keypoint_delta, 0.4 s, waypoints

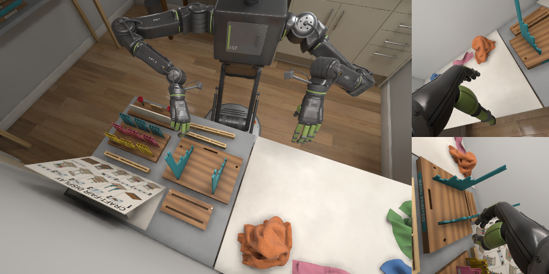R -135 704 402, -29 89 -35, 42 -21 -88, 21, tips 15 28 124, 24 65 125, 6 65 126, -10 40 66, -21 39 60. L 324 641 375, 0 100 0, 21 0 98, 96, tips 15 12 123, 21 -106 124, 4 -106 125, -13 -107 122, -28 -104 102. Base. Camera 876, -3 88 47, 100 3 0

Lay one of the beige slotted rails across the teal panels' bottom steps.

R530542509536515523502506508t500498501i500502500m500502500r500499499l500500500 L500500500500500500500500500 B500500500
